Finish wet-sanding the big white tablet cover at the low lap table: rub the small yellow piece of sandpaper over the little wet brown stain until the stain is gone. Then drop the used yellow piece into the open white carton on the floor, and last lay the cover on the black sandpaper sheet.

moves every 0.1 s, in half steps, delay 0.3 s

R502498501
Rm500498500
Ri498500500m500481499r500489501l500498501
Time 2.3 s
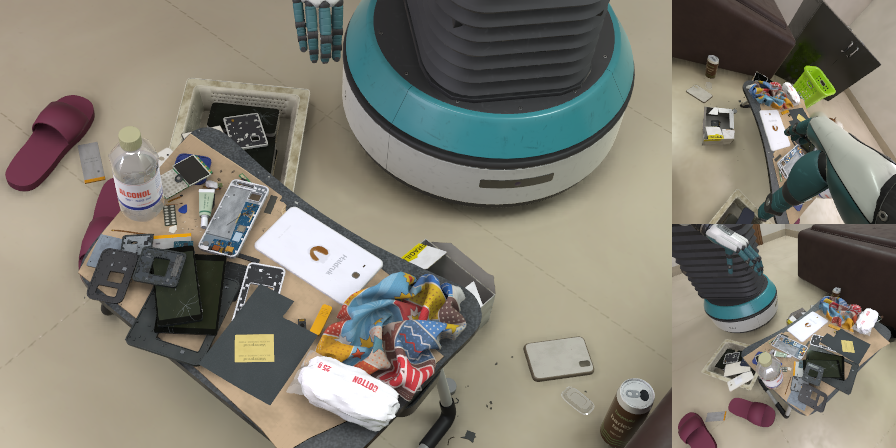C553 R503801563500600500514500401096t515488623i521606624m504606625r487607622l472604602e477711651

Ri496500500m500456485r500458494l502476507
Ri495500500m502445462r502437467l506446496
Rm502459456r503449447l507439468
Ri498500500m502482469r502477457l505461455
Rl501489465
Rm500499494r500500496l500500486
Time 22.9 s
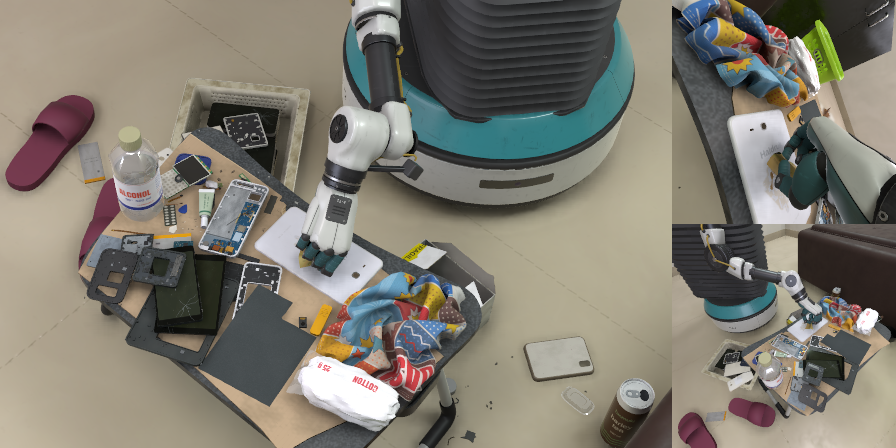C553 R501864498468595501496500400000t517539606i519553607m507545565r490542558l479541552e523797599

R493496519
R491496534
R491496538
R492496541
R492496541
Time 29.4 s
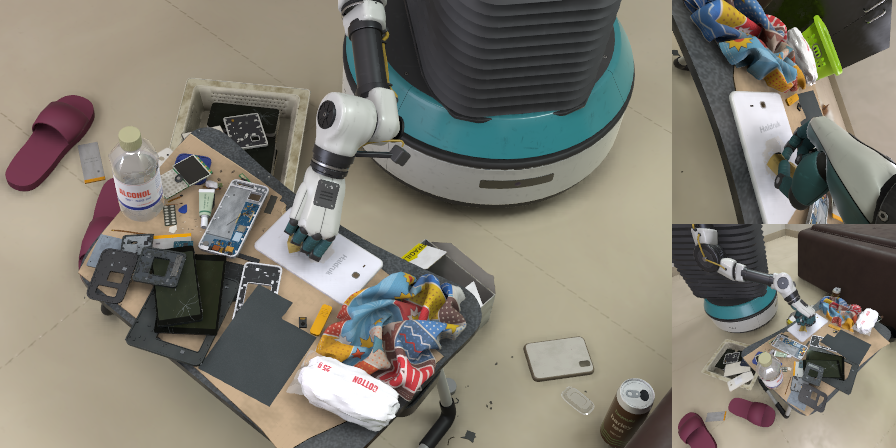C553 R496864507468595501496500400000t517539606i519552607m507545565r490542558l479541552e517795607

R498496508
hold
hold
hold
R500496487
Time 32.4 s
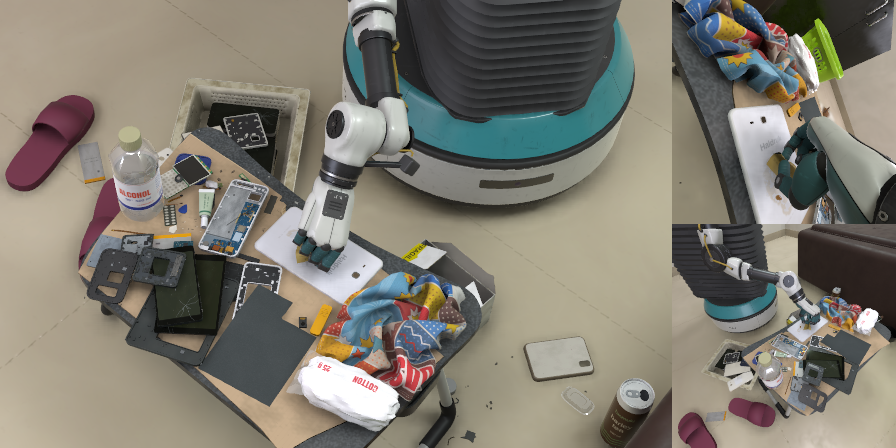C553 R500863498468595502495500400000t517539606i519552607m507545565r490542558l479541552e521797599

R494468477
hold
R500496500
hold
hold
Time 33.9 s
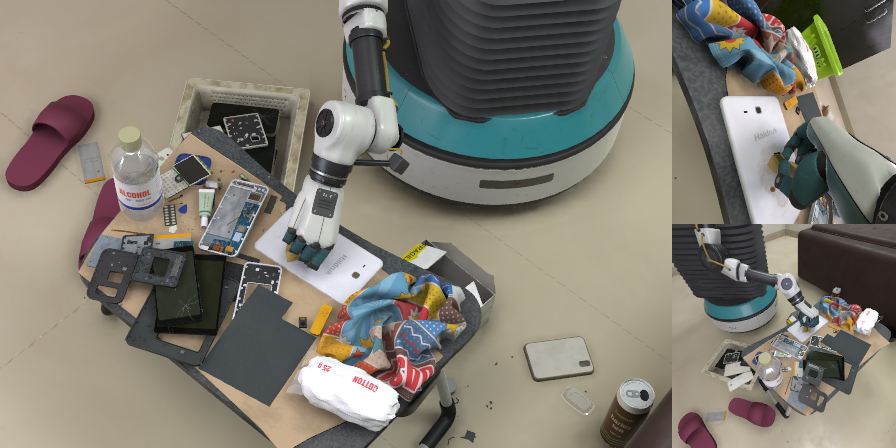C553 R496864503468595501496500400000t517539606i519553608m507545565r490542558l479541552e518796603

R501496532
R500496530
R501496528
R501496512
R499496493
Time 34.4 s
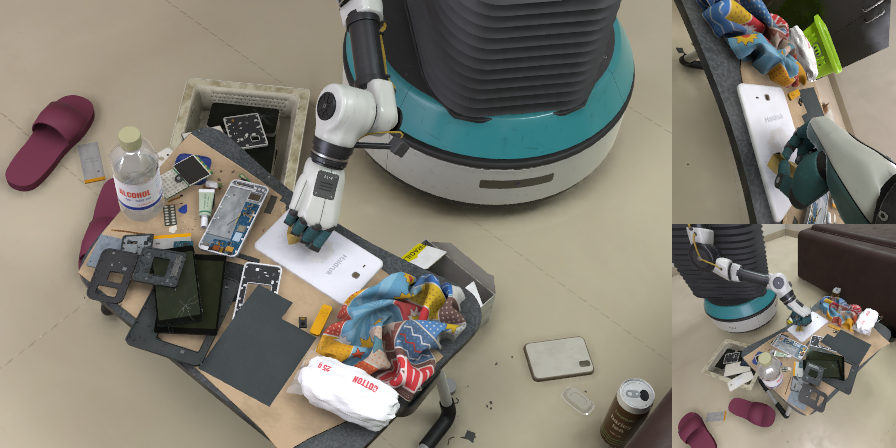C553 R496864511468595501496500400000t517539606i519553608m507545565r490542558l479541552e516795611

R500498478
R501498471
R500496470
R500494470t501504498
R500496470
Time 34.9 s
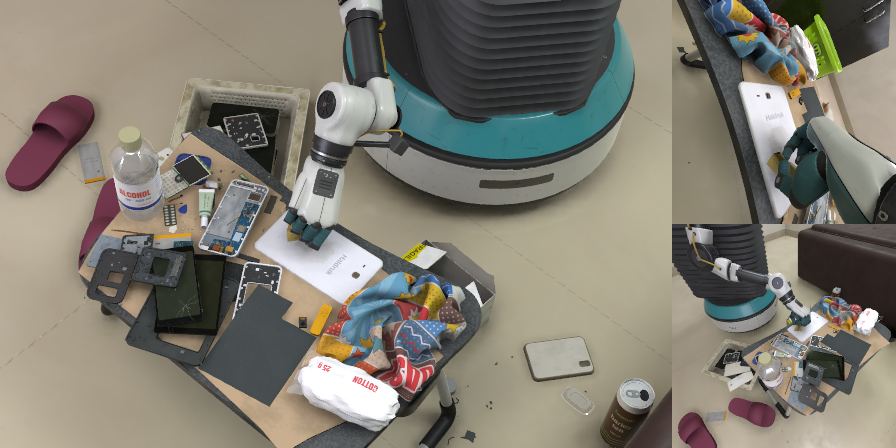C553 R496864509468595501496500400000t517539606i519553608m507545565r490542558l479541552e517795609

R500496470
R499496477
R498496490
R500496509
R499496524
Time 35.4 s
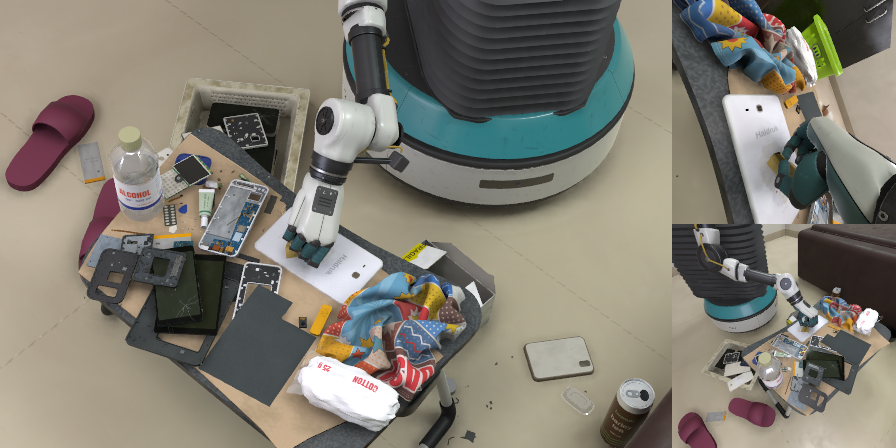C553 R496864501468595502496500400000t517539606i519553608m507545565r490542558l479541552e518796601

R498496530
R497496532
R499496533
R499496533
R500496531
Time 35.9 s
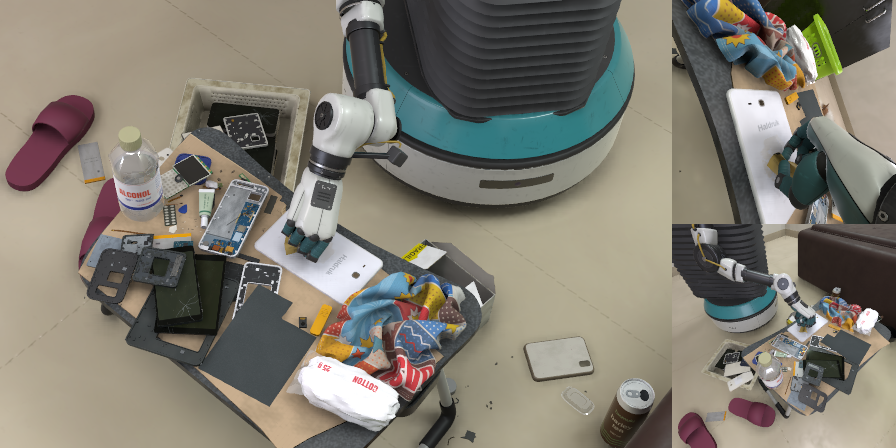C553 R495864506468595501496500400000t517539606i519553608m507545565r490542558l479541552e516795607

R500496527
R498498508
R498498487
R499496475
R500496470
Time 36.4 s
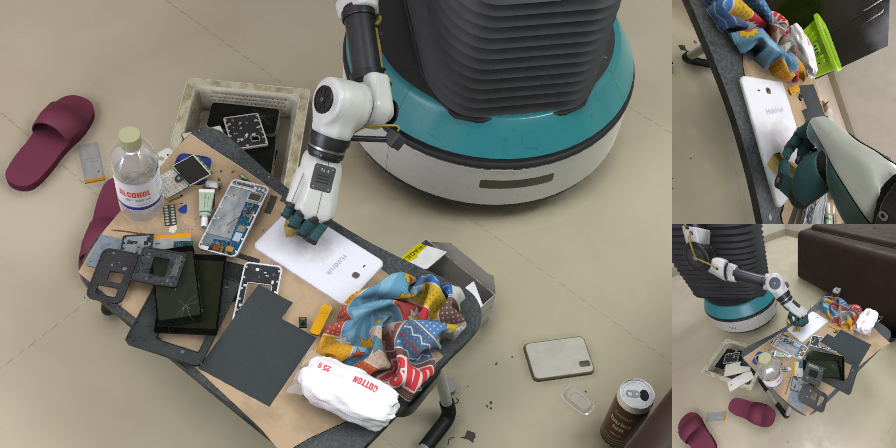C553 R495864513468595501496500400000t517539606i519553608m507545565r490542558l479541552e514794613

R500496470
R500496469
R500496469
R500494469
R501488467
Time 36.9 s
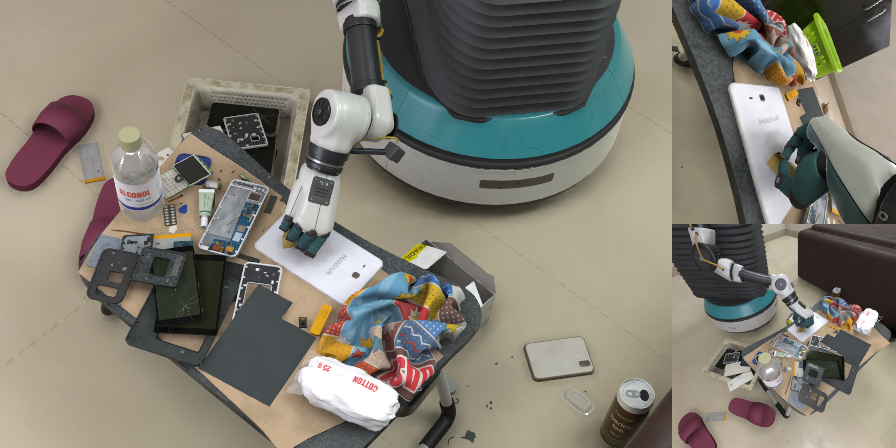C553 R494864505468595501496500400000t517539606i519553608m507545565r490542558l479541552e516795605

R502480465
R506466463
R508458463
R506468476
hold
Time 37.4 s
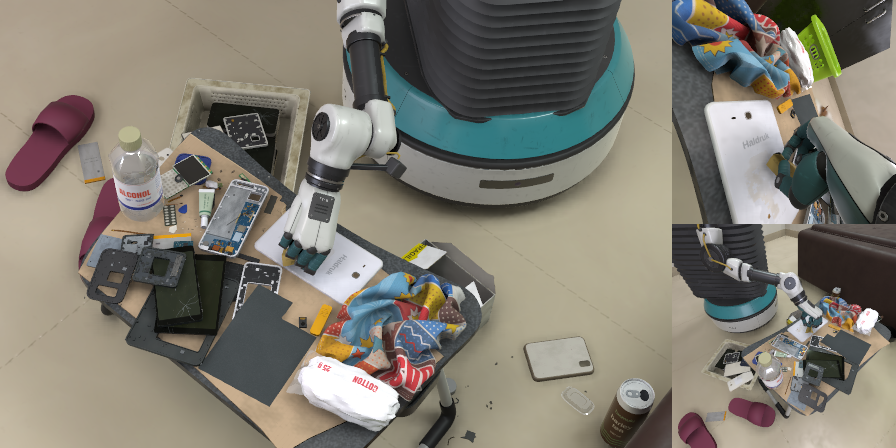C553 R495861496468595502496500400000t517539606i519553608m507545565r490542558l479541552e518796597

hold
R492500537
R485504571
R482506587i501496498
R483506581i501497498
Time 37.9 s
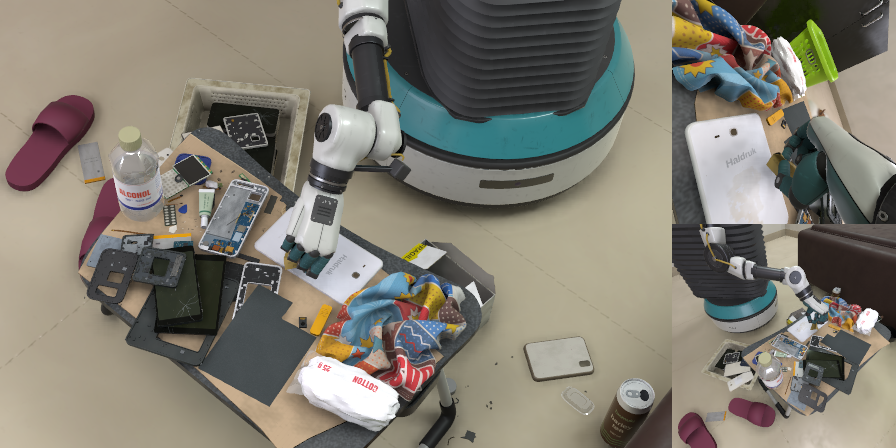C553 R495857495468595501495500400000t517539606i519553608m507545565r490542558l479541552e517796597

R486516565i501496498
R494522542i500497498
R498520517
R500514496
R500506482
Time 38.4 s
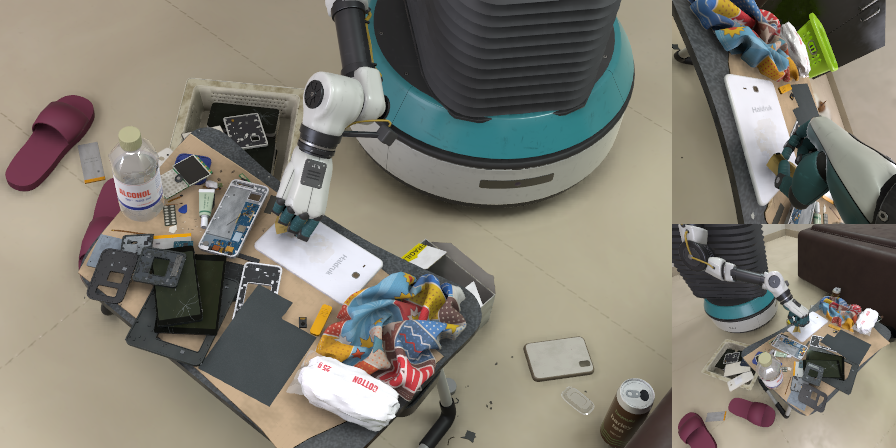C553 R491862514468595501496500400000t517539606i519553608m507545565r490542558l479541552e510792614

R500498473
R500496470
R499496475
R501496494
R500494513
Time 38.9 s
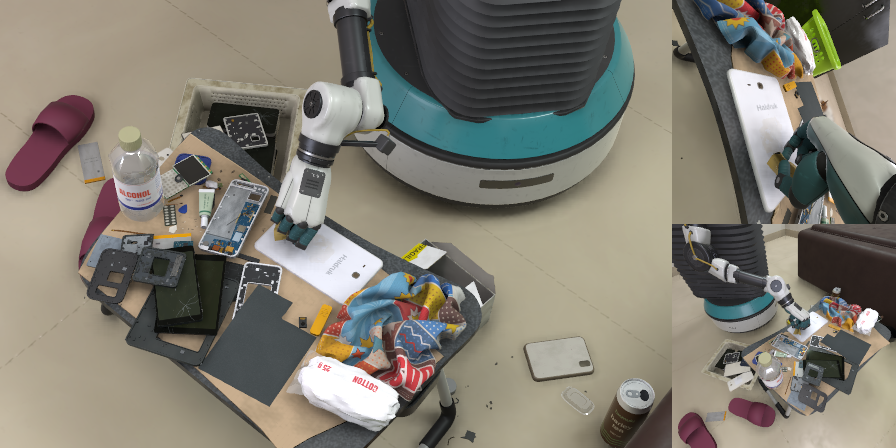C553 R491864509468595501496500400000t517539606i519553608m507545565r490542558l479541552e512794608

R500496527
R500496530
R502496526
R502496517
R501498498
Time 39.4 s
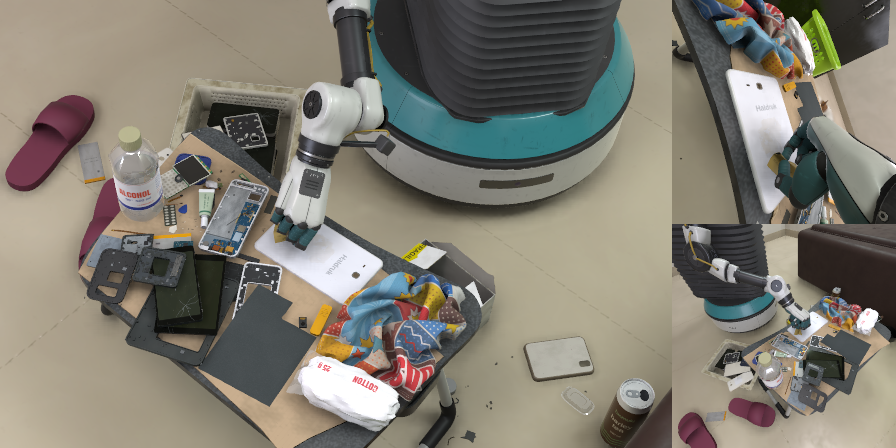C553 R491864512468595501496500400000t517539606i519553608m507545565r490542558l479541552e511793611

R499496479
R502496470
R501496471
R501496471
R500494469
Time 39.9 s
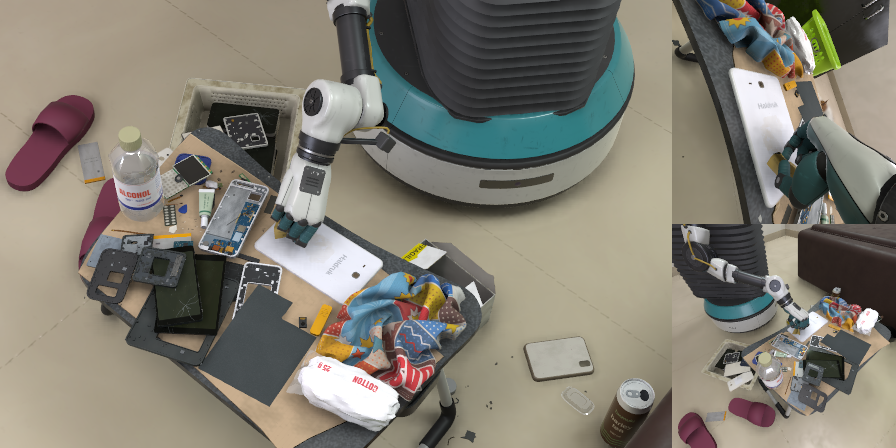C553 R491864510468595501496500400000t517539606i519553608m507545565r490542558l479541552e512793609

R500488469
R500478466
R501466464
R500460466
R499470479
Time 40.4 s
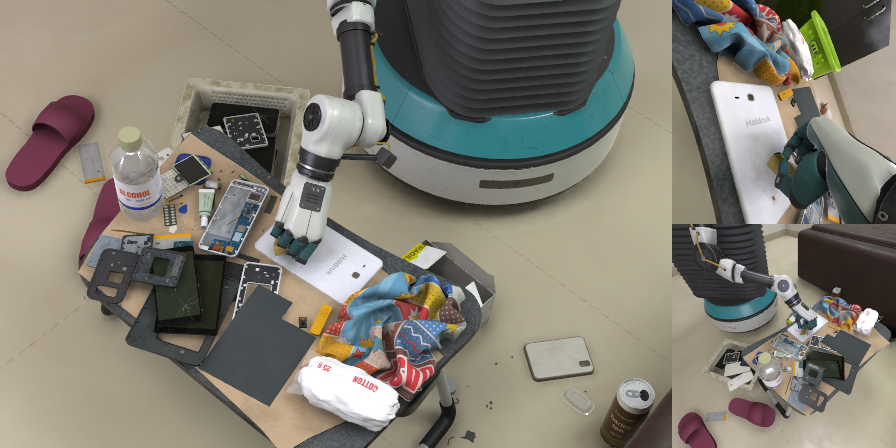C553 R491862501468595501496500400000t517539606i519553608m507545565r490542558l479541552e514795602

R499486493
hold
hold
R496500538
R490504576
